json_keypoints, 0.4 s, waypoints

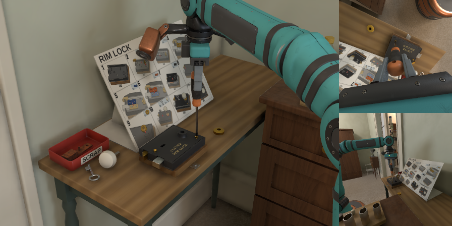R 719 15 224, 0 0 -100, -92 40 1, 31. Base. Camera -201 497 725, 79 -35 -50, -40 -92 1
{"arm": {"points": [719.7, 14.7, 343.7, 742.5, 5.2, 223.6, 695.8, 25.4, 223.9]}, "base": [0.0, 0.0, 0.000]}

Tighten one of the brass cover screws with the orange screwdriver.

{"arm": {"points": [721.4, 10.2, 342.5, 721.8, 0.2, 222.5, 719.9, 20.5, 222.5]}, "base": [0.0, -0.2, 0.000]}
